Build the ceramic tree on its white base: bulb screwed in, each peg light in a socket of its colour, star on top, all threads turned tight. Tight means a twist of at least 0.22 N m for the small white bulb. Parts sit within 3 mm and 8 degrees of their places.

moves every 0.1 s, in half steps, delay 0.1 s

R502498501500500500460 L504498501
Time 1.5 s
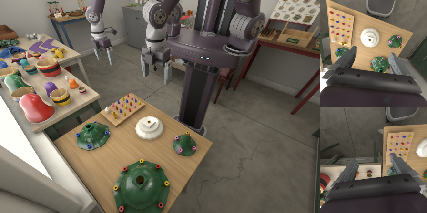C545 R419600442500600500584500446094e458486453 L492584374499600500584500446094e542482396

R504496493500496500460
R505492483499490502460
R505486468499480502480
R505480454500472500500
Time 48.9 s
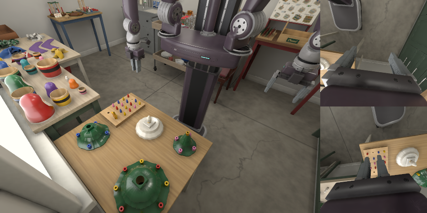C545 R461607437500600499579500438022e472481445 L624596364500600500577500436094e609476388

R460472603502504501500
R459474605
R462474603
R460472603502502499500
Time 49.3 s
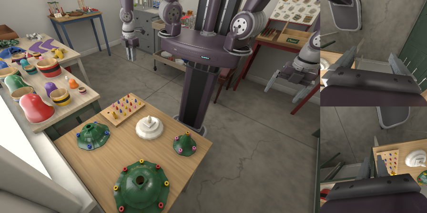C545 R453601458500600499577499437022e472476462 L624596364500600500577500436094e609476388

R461474597
R471480579
R480486555504502501500
R490492528
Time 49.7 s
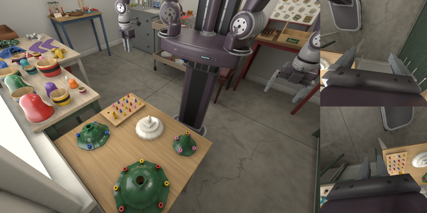C545 R447597474500600499577499436022e473475471 L624596364500600500577500436094e609476388

hold
hold
R499500502
B501500499
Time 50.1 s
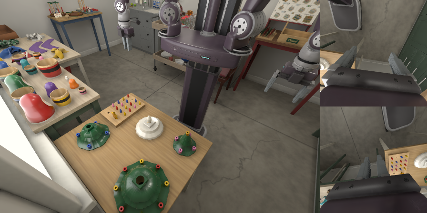C545 R446596476500600500577500436022e473474473 L624596364500600500577500436094e609476388

B508498489
B519495472
B529492459
B532491456
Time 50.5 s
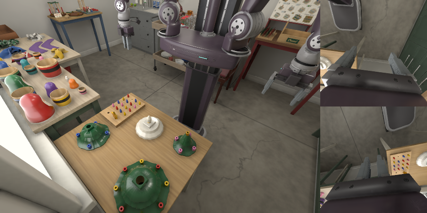C545 R445596479499600500573500431022e471474473 L616596358499600500573500432094e603476384

B526493465
B513497482
B510499496
B518500501
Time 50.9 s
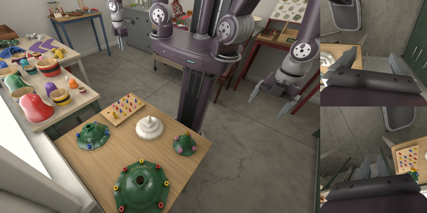C545 R437596481500600500567500426022e464474474 L598596345500600500567500426094e587476372

B526500501
B523500500
hold
hold
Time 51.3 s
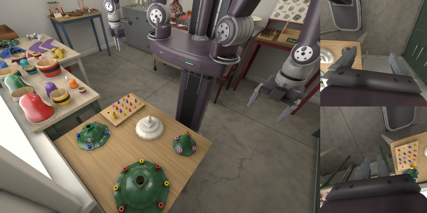C545 R432596473500600501567500426022e459475468 L593596338500600500567500426094e582476365

hold
hold
hold
hold
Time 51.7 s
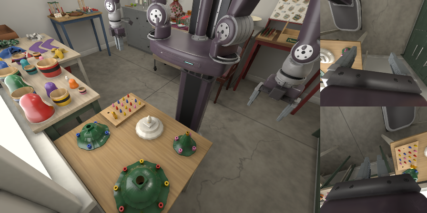C545 R434596476500600500567500426022e459474468 L595596340500600500567500426094e582476365

hold
hold
hold
hold
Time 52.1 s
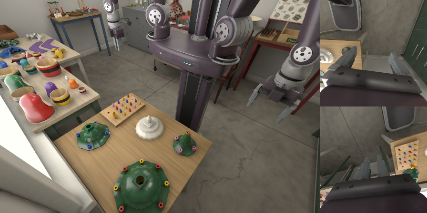C545 R432596474500600500567500426022e459474467 L594596339500600500567500426094e582476365

L483498495500500500466
L459498484500498500500
L431498472
L413496464500498500500
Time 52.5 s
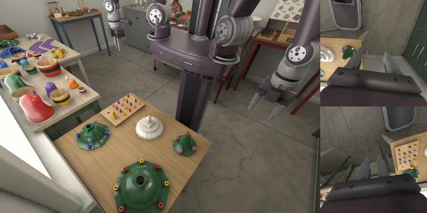C545 R433596475500600500567500426022e459474468 L586596336500600500568500427060e577476363

L405496462500496500500
L403496461
L403498461499498502500
L401500461499496502500
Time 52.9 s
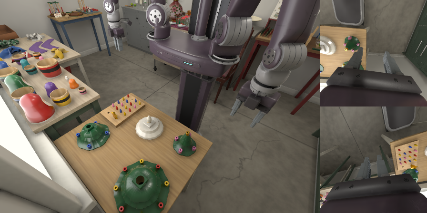C545 R433596474500600500567500426022e459474467 L565595328501600500569499428060e565476359

L401504461
L402508459499498504500
L403514459499496504500
L403520461
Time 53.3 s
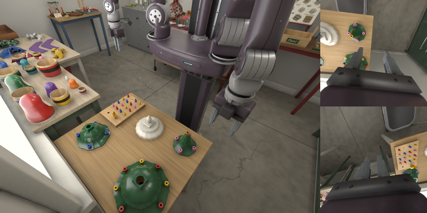C545 R433596474500600500567500426022e459474468 L544597319501600500572500430060e554481354

L405526462499498502500
L407530462499496502500
L409536463
L410542465498498501500
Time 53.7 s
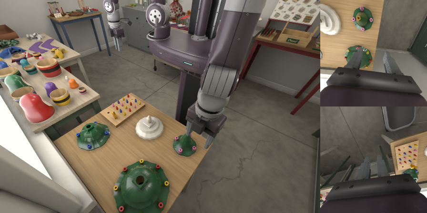C545 R433596474500600500567500426022e459474468 L523604311501600501573500432060e541490347

L413548464498498501500
L414550465499496502500
L416552465
L418554468497498503500
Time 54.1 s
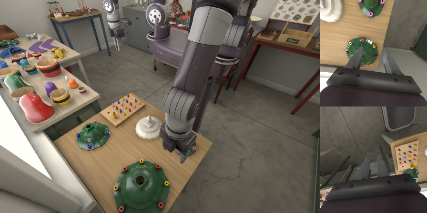C545 R432596474500600500567500426022e459474468 L504614304501600501575500433060e529504340

L418554468497498503500
L418554468
L420556466499498502500
L427558471499496502500
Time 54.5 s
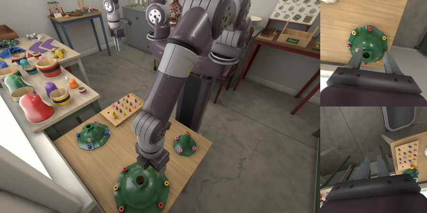C545 R432596474500600500567500426022e459474468 L486626297501600501576500435060e519524337

L448552479
L470540487
L487522494
hold
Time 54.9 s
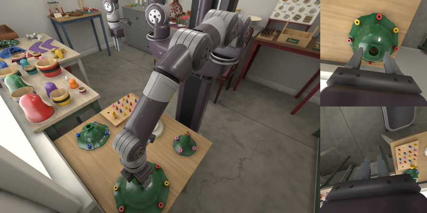C545 R432596474500600500567500426022e459474468 L478635294500600501576500435060e515538336

hold
hold
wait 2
L502498499
hold
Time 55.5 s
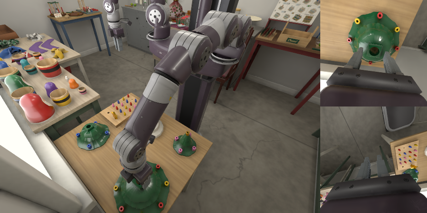C545 R432596474500600500567500426022e459474468 L478635293500600500576500435060e515538336

hold
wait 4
L504510499
L506520500
L504524499
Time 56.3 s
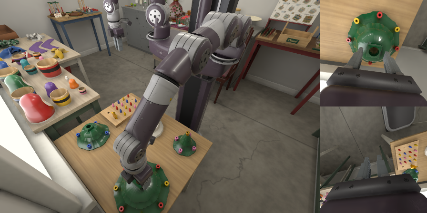C545 R432596474500600500567500426022e459474468 L478637293500600500576500435060e515539336

L504522501
L502514501
L502506501
hold
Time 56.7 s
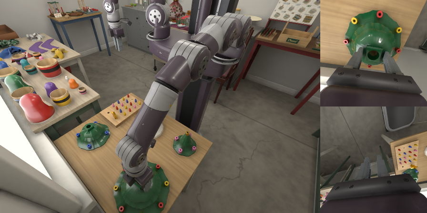C545 R432596474500600500567500426022e459474468 L479641293500600500576500435060e515543336

hold
L502498501498500499460
L502498501498500499460
L502498501500500500460
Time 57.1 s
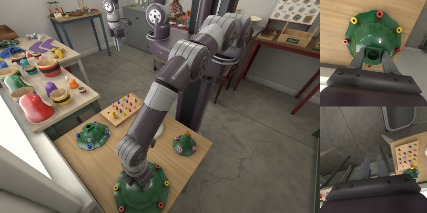C545 R432596474500600500567500426022e459474468 L479641293500600500576500435043e515543336

L502498501500500500490
L502498501500500500490
L502498501500500500490
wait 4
L502476501
L501452502
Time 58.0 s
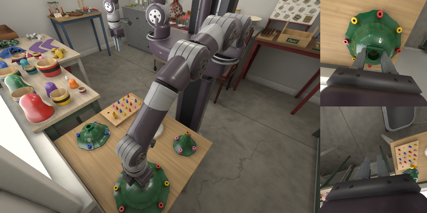C545 R432596474500600500567500426022e459474468 L479641293500600500576500436044e515543336

L501420511499500502500
L502400528
L503402553
L506424581
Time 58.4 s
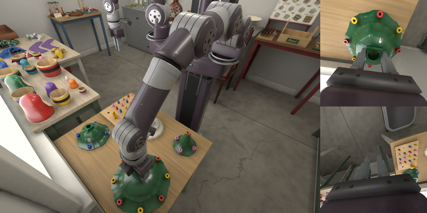C545 R433596474500600500567500426022e459474468 L479623299499600499576500435044e516522340

L506450600501498498500
L507466606
L507474610
L507476610
